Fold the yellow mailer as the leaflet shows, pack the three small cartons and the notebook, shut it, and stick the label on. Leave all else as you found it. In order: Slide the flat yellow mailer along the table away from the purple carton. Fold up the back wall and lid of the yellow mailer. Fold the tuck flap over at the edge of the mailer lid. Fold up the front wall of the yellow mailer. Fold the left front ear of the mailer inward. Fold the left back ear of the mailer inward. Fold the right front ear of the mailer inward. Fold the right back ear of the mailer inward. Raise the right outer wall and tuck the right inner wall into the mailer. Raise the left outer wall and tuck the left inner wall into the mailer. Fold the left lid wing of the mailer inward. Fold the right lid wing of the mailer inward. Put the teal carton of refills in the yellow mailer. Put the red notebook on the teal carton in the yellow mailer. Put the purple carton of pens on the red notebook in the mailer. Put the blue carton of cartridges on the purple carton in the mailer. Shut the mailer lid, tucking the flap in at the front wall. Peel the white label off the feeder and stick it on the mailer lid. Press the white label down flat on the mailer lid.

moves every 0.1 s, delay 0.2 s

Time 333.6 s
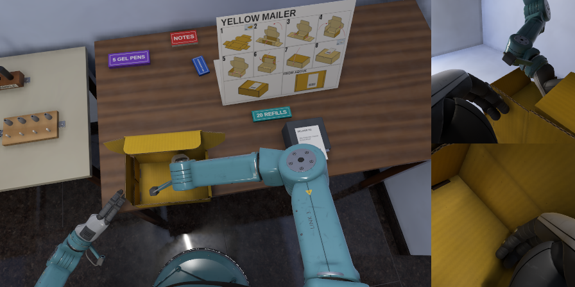C571 R473734304504596471482529594042t515519624i522577625m504575626e544652289 L432719287551529581460591493055t515489625i521419625m504418625e385689190

Rm499499500 L513500507491514507500
Ri500507502 L508501505491513511500
R505513495496500497500 L506501504490512513500t501498499i500501500
Ri500506502 L507502504490512513500t501494499i500505500m500502500
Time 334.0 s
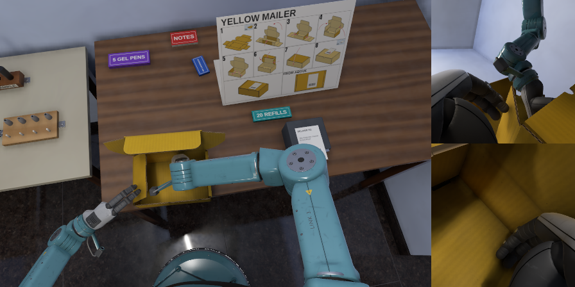C571 R473734304504596471482529594042t515519624i521577625m505574626e544652289 L440718290567537564458590492057t515489625i521417625m504418625e380687201

R505513494m500501499 L507503504490511512500t502493500i500506500
L506504504490510511500t502494500i500505500
Ri500507501 L505504503492509509500
L505503502495505505500t502497500i500502500
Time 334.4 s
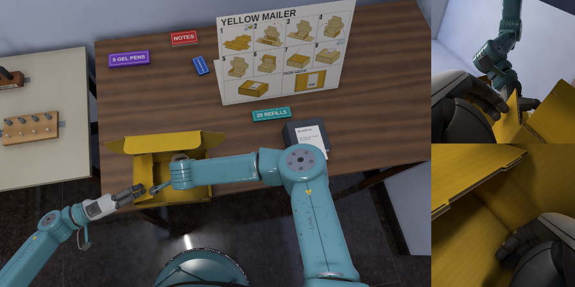C571 R473734305504596471482529594041t515519624i521575626m504574626e543652289 L441719290568557547441580488054t513488624i521419625m504419625e372679209

Ri500506501 Lt502499500i500501500m500499500
L504502501t502500500
Lt502501500i501500500
hold
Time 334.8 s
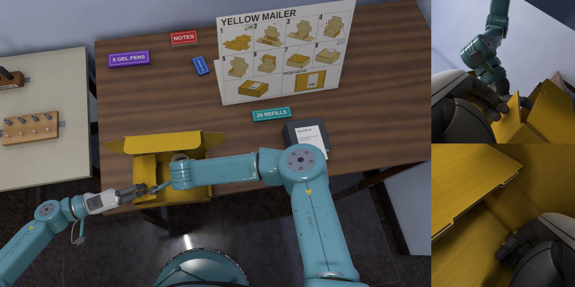C571 R473734305504596471482529594042t515519624i521576626m504575625e543652289 L442720291565567537433573487052t513486624i521420625m504419625e369675215

Ri500505500 Li500499500
L502502501t502500501i500499500
L498501503500502500500t502500501m500499500
L494500506500504500500
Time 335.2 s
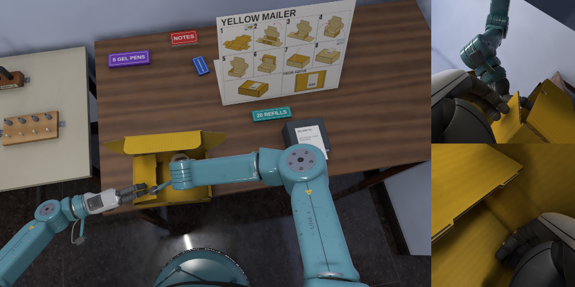C571 R473734305504596471482529594042t515519624i521576626m504575625e543652289 L442720291565566537433573487054t513488624i521420625m504419625e369675215

Ri499504501 L493501512500507500500t501500500
L495502516500508500500i500501500
Ri499503501 L497501512500506500500
L499501505500502500500
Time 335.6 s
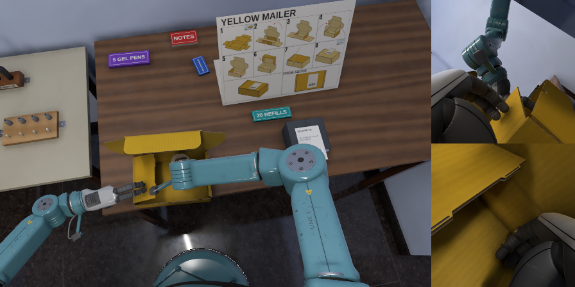C571 R473734305504596471482529594042t515519624i521576625m504575625e543652289 L440720293567566533432573491055t515488624i521417625m504418625e370675219

Ri499503502 L500501501
hold
Ri499502502 Lt500499500
L504502502498502505500t500494500i500507500m500506500
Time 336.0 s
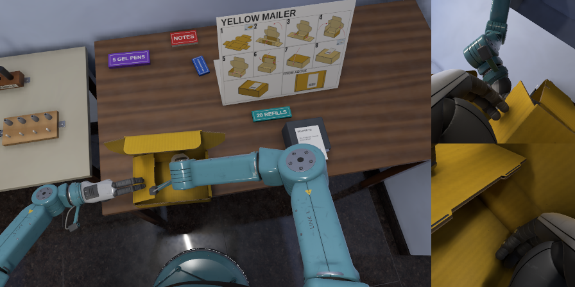C571 R473734305504596471482529594042t515519624i521576625m504575625e543652289 L439720295569566529432573495056t515488624i521417625m504418625e372675223

Ri500503501 L508504503494504513500t500488500i500512500m500511500
L509506504493504519500t500489500i500512500m500512500
L506507503495502521500t501499500i500501500m500499500
Ri500503500 L506508501498500520500t501496499i500499499m500497499
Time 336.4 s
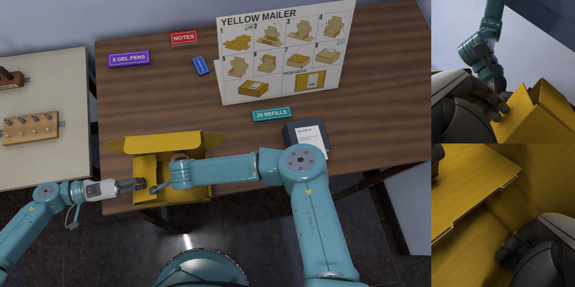C571 R473734305504596471482529594041t515519624i521575626m504575625e543652289 L441721296564572525426567494046t515483624i521421625m504423625e371673226

L505508501498500518500
L503507501498500515500t500493499i500505500m500503500
L502506501499500513500
Ri499502501 L502505500499500509500t500496500
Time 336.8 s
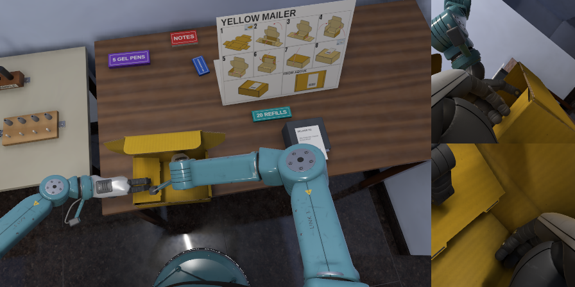C571 R473734305504596471482529594041t515519624i521575625m504575625e543652289 L442724296541589521410544492041t515480624i521424625m504424624e367664231

hold
hold
Ri499501501
L501503500500500502500
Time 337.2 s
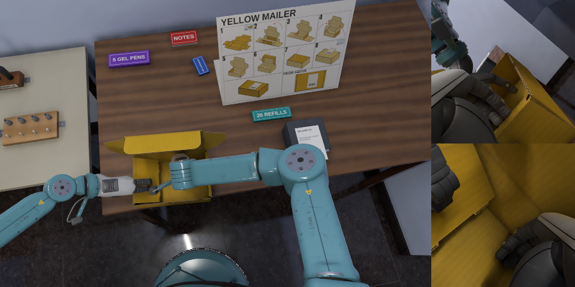C571 R473734305504596471482529594041t515519624i521575625m504575625e543652289 L442725296529593520405532492035t515477624i521427625m504427625e366660235

L500505500499501507500
Ri500501501 L500506500499501511500
L500505501498500512500
L500505500498500512500
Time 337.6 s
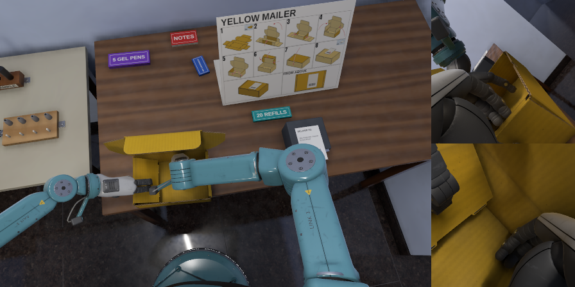C571 R473734305504596471482529594041t515519624i521575625m504575625e543652289 L442726296526595520404528492035t515477624i521427625m504427625e366658236

L500504500498500512500t501496500i500503500m500502500
L499504500499500512500
Ri499501501 L499504500499500512500i500504500m500503500
L499504500499500511500t500497499i500504499
